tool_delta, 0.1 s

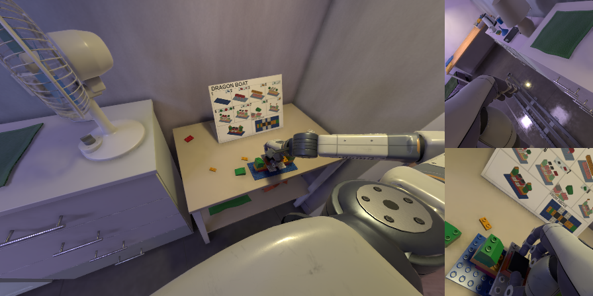R 212 530 406, 0 100 0, -26 0 97, 16, tips 18 26 106, 18 68 108, 6 44 63, -10 43 56, -22 42 51. L -344 79 41, -1 100 -6, 100 2 4, 96, tips 15 12 123, 21 -106 124, 4 -106 125, -13 -107 122, -28 -104 102. Base. Head -29 48. Camera 601, 0 74 67, 100 0 0

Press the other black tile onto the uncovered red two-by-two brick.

R500501504500500500485t500504499i501494498m500500500r500499500l501500500 L500500500 B500500500 E500500
